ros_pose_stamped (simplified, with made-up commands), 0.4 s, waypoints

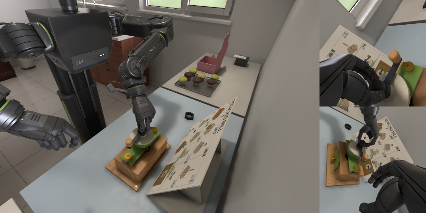R 439 -342 272, -1 0 -100, 67 74 0, 38, tips 12 14 104, 20 65 105, 6 64 105, -9 34 55, -18 33 50. L 518 -121 199, -1 1 -100, -90 43 2, 20, tips 15 -22 104, 19 -55 105, 6 -55 105, -9 -36 47, -18 -35 42. Base. Camera 771 -409 591, -42 67 -62, 83 56 4
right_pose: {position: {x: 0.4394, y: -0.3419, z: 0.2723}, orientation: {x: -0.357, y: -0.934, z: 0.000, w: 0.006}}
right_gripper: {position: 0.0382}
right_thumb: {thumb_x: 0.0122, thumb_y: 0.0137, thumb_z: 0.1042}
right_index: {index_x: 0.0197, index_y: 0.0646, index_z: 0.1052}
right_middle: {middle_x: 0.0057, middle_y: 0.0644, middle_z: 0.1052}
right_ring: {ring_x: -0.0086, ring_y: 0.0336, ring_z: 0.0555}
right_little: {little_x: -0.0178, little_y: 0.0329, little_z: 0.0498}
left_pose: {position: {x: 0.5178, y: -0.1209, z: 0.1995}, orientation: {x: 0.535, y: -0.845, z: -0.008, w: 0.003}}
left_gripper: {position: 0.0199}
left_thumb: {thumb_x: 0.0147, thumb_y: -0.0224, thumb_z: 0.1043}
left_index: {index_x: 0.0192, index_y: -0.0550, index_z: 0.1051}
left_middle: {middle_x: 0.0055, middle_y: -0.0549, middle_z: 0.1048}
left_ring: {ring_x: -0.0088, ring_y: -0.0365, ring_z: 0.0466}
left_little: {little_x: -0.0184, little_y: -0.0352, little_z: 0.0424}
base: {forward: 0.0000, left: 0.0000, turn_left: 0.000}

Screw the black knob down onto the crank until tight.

right_pose: {position: {x: 0.4393, y: -0.3425, z: 0.2722}, orientation: {x: -0.357, y: -0.934, z: 0.000, w: 0.006}}
right_gripper: {position: 0.0377}
right_thumb: {thumb_x: 0.0123, thumb_y: 0.0137, thumb_z: 0.1042}
right_middle: {middle_x: 0.0057, middle_y: 0.0643, middle_z: 0.1052}
right_ring: {ring_x: -0.0087, ring_y: 0.0335, ring_z: 0.0555}
right_little: {little_x: -0.0174, little_y: 0.0330, little_z: 0.0496}
left_pose: {position: {x: 0.5174, y: -0.1220, z: 0.2005}, orientation: {x: 0.076, y: -0.997, z: -0.003, w: 0.002}}
left_gripper: {position: 0.0047}
left_thumb: {thumb_x: 0.0127, thumb_y: -0.0406, thumb_z: 0.0982}
left_index: {index_x: 0.0182, index_y: -0.0451, index_z: 0.1022}
left_middle: {middle_x: 0.0053, middle_y: -0.0458, middle_z: 0.1018}
left_ring: {ring_x: -0.0089, ring_y: -0.0367, ring_z: 0.0463}
left_little: {little_x: -0.0180, little_y: -0.0348, little_z: 0.0428}
base: {forward: -0.0001, left: 0.0000, turn_left: 0.000}
